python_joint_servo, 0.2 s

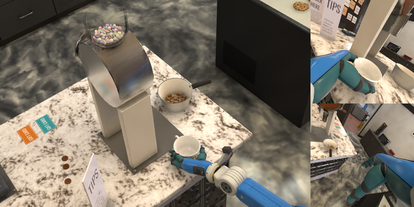R joints -7 125 23 111 108 -58 33, 508 -339 395, 0 0 -100, 100 0 0, 96, tips 15 -12 123, 21 106 124, 4 106 125. L joints 12 33 -20 90 28 -18 84, 665 193 40, 51 -78 -37, -84 -55 0, 82, tips 16 -1 125, 21 -104 125, 4 -92 125. Torso joints 729. Base. Camera 321 1018 1282, 32 -59 -74, -91 -40 -8
right.servo_j([-0.123, 2.174, 0.410, 1.929, 1.884, -1.016, 0.584])
right.gripper.move(0.096)
right.move_thumb(0.015, -0.012, 0.123)
right.move_index(0.021, 0.106, 0.124)
right.move_middle(0.004, 0.106, 0.125)
left.servo_j([0.210, 0.571, -0.342, 1.573, 0.489, -0.313, 1.458])
left.gripper.move(0.082)
left.move_thumb(0.016, -0.001, 0.125)
left.move_index(0.021, -0.104, 0.125)
left.move_middle(0.004, -0.092, 0.125)
torso.move(0.729)
base.move(0.000, 0.000, 0.000)

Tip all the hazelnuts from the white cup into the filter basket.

right.servo_j([-0.124, 2.174, 0.409, 1.928, 1.884, -1.015, 0.583])
left.servo_j([0.211, 0.570, -0.342, 1.573, 0.487, -0.316, 1.458])
left.gripper.move(0.084)
left.move_thumb(0.016, 0.002, 0.125)
left.move_index(0.021, -0.105, 0.125)
left.move_middle(0.004, -0.095, 0.125)
